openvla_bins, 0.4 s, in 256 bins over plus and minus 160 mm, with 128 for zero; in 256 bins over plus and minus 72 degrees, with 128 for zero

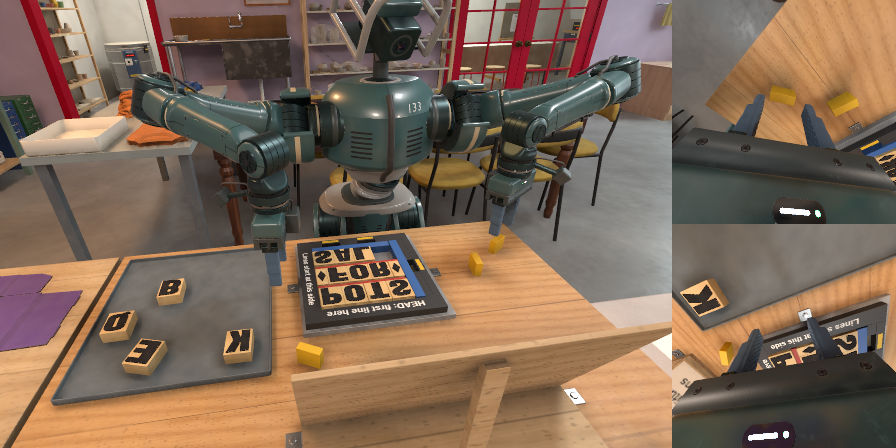R -104 76 669, 3 87 50, -1 -50 87, 62. L 360 1 810, 2 87 50, -74 35 -57, 52. Base. Camera 482, -2 -87 -50

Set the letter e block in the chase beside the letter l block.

68 150 93 128 134 131 144 128 128 128 128 128 128 120 128 128 128
